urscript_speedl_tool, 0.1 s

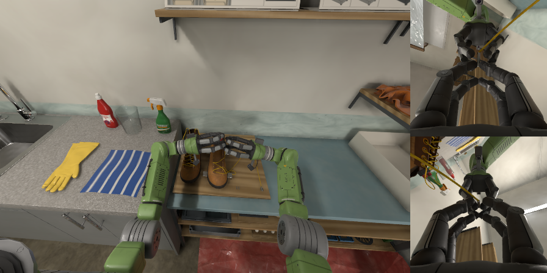R 96 446 449, -97 -19 12, -3 -40 -91, 14, tips 18 -15 146, 18 15 146, -18 15 147, -18 -15 146. L 69 430 458, 98 -20 6, 3 41 91, 2, tips 18 8 147, 18 -10 146, -18 -7 146, -18 6 146. Base. Camera 731, 0 67 74, 100 -1 0

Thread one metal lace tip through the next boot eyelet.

speedl(in_tool([0.000, 0.000, 0.000, 0.00, 0.00, 0.00]), a=5) # right
rq_move(231) # right
set_thumb([0.000, 0.029, 0.000]) # right
set_index([0.000, -0.030, 0.000]) # right
set_middle([0.000, -0.019, -0.002]) # right
set_ring([0.000, 0.013, 0.000]) # right
speedl(in_tool([0.000, 0.000, 0.000, 0.00, 0.00, 0.00]), a=5) # left
rq_move(255) # left
set_thumb([0.000, 0.000, 0.000]) # left
set_index([0.000, 0.000, 0.000]) # left
set_middle([0.000, 0.000, 0.000]) # left
set_ring([0.000, 0.000, 0.000]) # left
set_base([0.000, 0.000, 0.00])
